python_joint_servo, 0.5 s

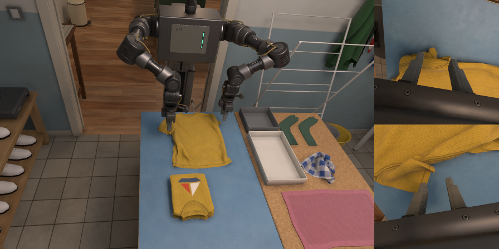R joints 100 12 -123 98 -59 6 84, 511 -120 908, 0 -1 -100, 100 1 0, 33. L joints 100 26 -125 123 -59 -8 91, 418 210 899, 0 1 -100, 100 0 0, 45. Torso joints 779. Base. Camera 1522 -244 1889, -71 16 -68, 11 99 11
right.servo_j([1.742, 0.206, -2.142, 1.708, -1.024, 0.099, 1.474])
right.gripper.move(0.033)
left.servo_j([1.747, 0.462, -2.190, 2.139, -1.033, -0.142, 1.588])
left.gripper.move(0.045)
torso.move(0.779)
base.move(0.000, 0.000, 0.000)

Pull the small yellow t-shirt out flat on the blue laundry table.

right.servo_j([1.701, 0.191, -2.147, 1.698, -1.013, 0.062, 1.480])
left.servo_j([1.699, 0.453, -2.199, 2.133, -1.021, -0.192, 1.590])
